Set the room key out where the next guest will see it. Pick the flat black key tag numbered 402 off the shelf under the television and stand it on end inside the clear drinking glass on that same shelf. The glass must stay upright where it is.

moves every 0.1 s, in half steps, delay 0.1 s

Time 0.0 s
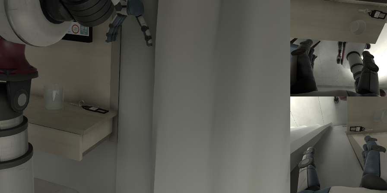C517 R489548570500600500407500537126t500425645i523574647m500574647r477574647e513450505 L389553578500600500593500463127t500576645i523426647m500426647r477426647e320459562

hold
Ri500503499r500503499
Ri500511495r500511495
Ri500517491r500517491
Ri500519489r500519489
Ri500514491r500514491
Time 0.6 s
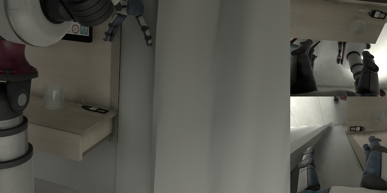C517 R489548570500600500407500537126t500425645i523585641m500574647r477585641e513450505 L389553578500600500593500463127t500576645i523426647m500426647r477426647e320459562

Ri500512491r500512491
Ri500509493r500509493
hold
Rt500501500i500504497m500499500r500504497
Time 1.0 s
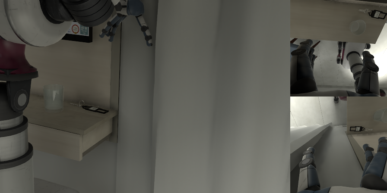C517 R489548570500600500407500537126t500424645i523600631m500574647r477600631e513450505 L389553578500600500593500463127t500576645i523426647m500426647r477426647e320459562

R498502500500494502500t500509500m500491500 L498500500
R492506499502486502500t500512500m500488500 L496500500
R486514499504476504500t500511500m500489500 L490500501
R478522495504468506500t500509499m500490499 L484500501
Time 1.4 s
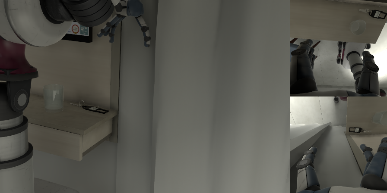C517 R488549570499600501405499531113t500433646i523603629m500564647r477603629e514451505 L388553578500600500593500462127t500576645i523426647m500426647r477426647e319459562

R472528492503464508500t500508499m500496499 L480500503
R469532490505462508500m500496500 L476500502
R465538488508462507500t500500501i500499501m500493501r500499501 L472500504
R461542487508464507500t500511502i500496503m500475500r500496503 L468500504
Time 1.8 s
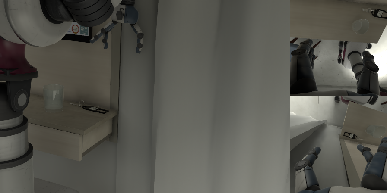C517 R482555568493600503400493504098t500441645i523603629m500557647r477603629e517455506 L384553579500600500593500463127t500576645i523426647m500426647r477426647e315461560

R459544485508464507500t500502500i500500499m500499500r500500499 L466500504e463522485
R457548483508462507500t500512500i500498501m500487500r500498501 L464500504
R455550483508462507500t500498498i500503498m500513499r500503498 L462500503e457534485
R455552485508464507500t500497499i500502499r500502499 L462500503e453546487
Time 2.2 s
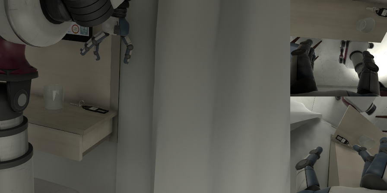C517 R473565565487599506404489476080t500447646i523600630m500545647r477600630e519459510 L376553580500600500593500462127t500576645i523426647m500426647r477426647e307465556

R455556485510464507500 L462500503e451554487
R453558485510464507500 L464500504e455562489
R455556489512464505500 L468500504e459562489
R457556491512464505500 L468502502e465562490
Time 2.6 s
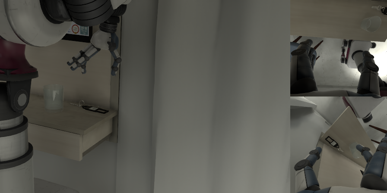C517 R463577562481598508414487450094t500444645i523603629m500555646r477603629e517465516 L368553580500600500593500462127t500576645i523426647m500426647r477426647e296477553

R458556493512464505500 L472502504e471554490
R460556495512464505500 L474500502e477544488
R462554499512464505500 L480500501e483536491
R466552504514464505500 L486500501e488532495
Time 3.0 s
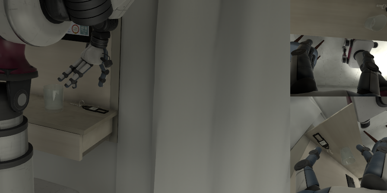C517 R454590560475596510431490428094t500443645i523603629m500555646r477603629e512472525 L362553581500600500593500463127t500576645i523426647m500426647r477426647e289489551

R469550510516466505500 L490500501
R473548512514466503500
R478552531512474503500
R482562557506488502500
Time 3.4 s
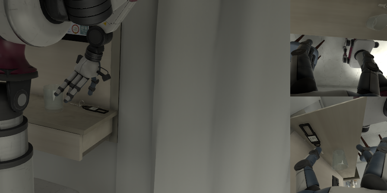C517 R447600563470594513452496412094t500443645i523603629m500555646r477603629e507480532 L360553581500600500593500462127t500576645i523426647m500426647r477426647e287494550

R492554564502496500500 L500500502
R500532554
R506512534
hold
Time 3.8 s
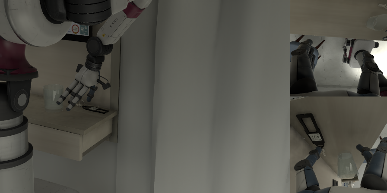C517 R445610574469594513456497410094t500443645i523603629m500555646r477603629e507495536 L360553581500600500593500462127t500576645i523426647m500426647r477426647e287494550

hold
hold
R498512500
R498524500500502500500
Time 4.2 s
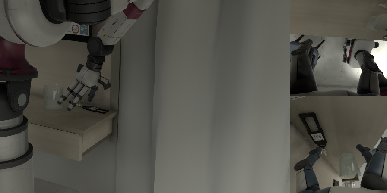C517 R446610575469594513455498411094t500443645i523603629m500555646r477603629e508496536 L360553581500600500593500462127t500576645i523426647m500426647r477426647e287494550

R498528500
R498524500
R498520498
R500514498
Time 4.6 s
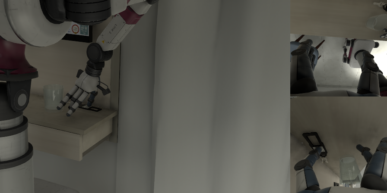C517 R445615575469594514455498411094t500443645i523603629m500555646r477603629e506500538 L360553581500600500593500462127t500576645i523426647m500426647r477426647e287494550

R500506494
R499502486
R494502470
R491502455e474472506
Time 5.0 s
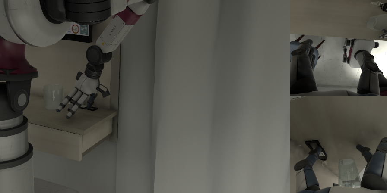C517 R445617573469594514455498411095t500443645i523603629m500555646r477603629e504500538 L360553581500600500593500462127t500576645i523426647m500426647r477426647e287494550

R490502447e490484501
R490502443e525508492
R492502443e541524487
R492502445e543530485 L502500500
